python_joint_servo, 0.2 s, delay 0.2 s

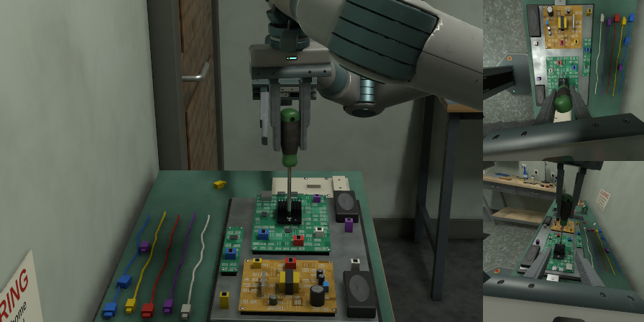R joints 54 37 -39 112 -76 71 -32, 554 -35 145, -3 88 -47, 100 4 0, 60. L joints 117 30 -99 107 113 -88 -5, 538 105 189, 0 0 -100, 99 16 0, 33. Torso joints 614. Base. Camera 497 1234 629, 10 -92 -39, -99 -10 -2
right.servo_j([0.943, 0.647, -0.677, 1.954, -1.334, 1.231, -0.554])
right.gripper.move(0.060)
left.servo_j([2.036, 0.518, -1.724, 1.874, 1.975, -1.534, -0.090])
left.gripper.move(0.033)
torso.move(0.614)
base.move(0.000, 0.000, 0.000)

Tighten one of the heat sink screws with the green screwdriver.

right.servo_j([0.944, 0.647, -0.677, 1.953, -1.334, 1.232, -0.553])
left.servo_j([1.935, 0.528, -1.591, 1.871, 1.912, -1.632, -1.179])
left.gripper.move(0.023)
torso.move(0.613)
